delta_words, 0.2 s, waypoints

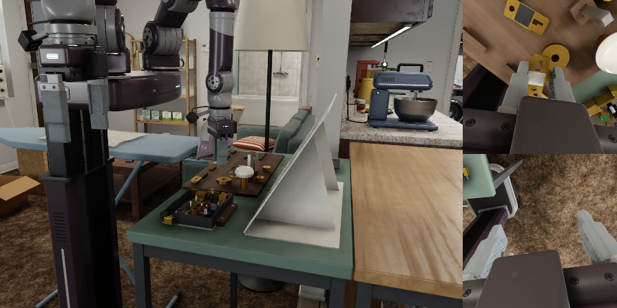R -233 105 564, 1 100 1, -20 1 -98, 94. L -29 281 1030, 0 100 1, 33 1 -94, 29. Base. Camera 352, 0 25 97, 100 -1 0

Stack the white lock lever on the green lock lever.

R right 0 tipaway 0 L left 16 up 2 near 69 tipnear 1 ccw 19 close 29 B500500500
